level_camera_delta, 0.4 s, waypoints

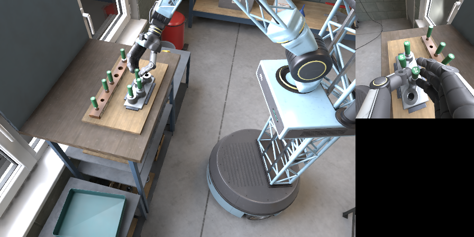R -170 794 849, -41 65 -64, -85 -1 53, 16, tips 0 -19 175, 30 13 177, 0 21 179, -30 14 177. Base. Camera 1771, 1 81 59, 100 -2 0

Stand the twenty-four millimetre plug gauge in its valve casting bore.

R500507500500500500485t500505498i500501500m500490497r500501500 B500500500
